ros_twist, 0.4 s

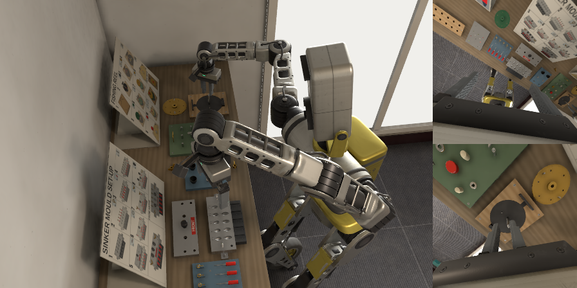R 136 -653 929, 0 0 -100, 62 -78 0, 22. L 446 40 1303, 0 0 -100, 0 -100 0, 110. Base. Camera 689 600 2166, -28 -59 -76, -89 45 -3

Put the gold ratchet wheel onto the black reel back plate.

right_twist: {linear: {x: 0.117, y: 0.176, z: -0.016}, angular: {x: -0.01, y: 0.00, z: 0.00}}
right_gripper: {position: 0.022}
left_twist: {linear: {x: 0.000, y: 0.000, z: 0.000}, angular: {x: 0.00, y: 0.00, z: 0.00}}
left_gripper: {position: 0.110}
cmd_vel: {linear: {x: 0.000, y: 0.000}, angular: {z: 0.000}}
